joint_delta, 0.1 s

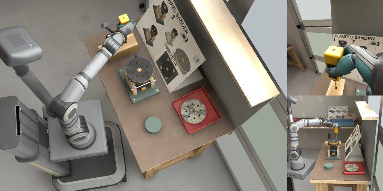R joints -12 -5 34 99 25 28 33, 348 416 245, -15 72 -68, 97 25 5, 36, tips 14 15 104, 18 64 105, 3 64 105. Torso joints 406. Base. Camera 290 -395 1586, 6 32 -95, 99 -16 1

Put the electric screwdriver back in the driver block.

R497498496515513489486485t503533488i499479494m501487496
